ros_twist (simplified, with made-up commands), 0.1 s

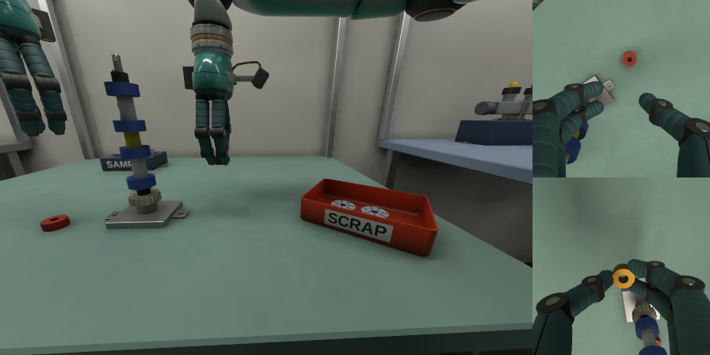R 518 -61 102, 0 0 -100, -94 35 0, 12, tips 0 -15 145, 12 14 146, -12 14 146. L 533 172 157, 0 -2 -100, 79 61 -1, 37, tips 0 28 146, 12 -27 146, -12 -26 147. Base. Head -19 18. Camera 183 -30 164, 90 -31 -30, -32 -95 0

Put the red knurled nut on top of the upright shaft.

right_twist: {linear: {x: 0.006, y: 0.072, z: 0.218}, angular: {x: 0.00, y: 0.00, z: 0.00}}
right_gripper: {position: 0.000}
right_thumb: {thumb_x: 0.000, thumb_y: 0.000, thumb_z: 0.000}
right_index: {index_x: 0.000, index_y: 0.000, index_z: 0.000}
right_middle: {middle_x: 0.000, middle_y: 0.000, middle_z: 0.000}
left_twist: {linear: {x: 0.007, y: 0.060, z: -0.225}, angular: {x: 0.00, y: 0.00, z: -0.16}}
left_gripper: {position: 0.038}
left_thumb: {thumb_x: 0.000, thumb_y: 0.000, thumb_z: 0.000}
left_index: {index_x: 0.000, index_y: 0.000, index_z: 0.000}
left_middle: {middle_x: 0.000, middle_y: 0.000, middle_z: 0.000}
cmd_vel: {linear: {x: 0.000, y: 0.000}, angular: {z: 0.00}}
head: {pan: 0.00, tilt: 0.00}
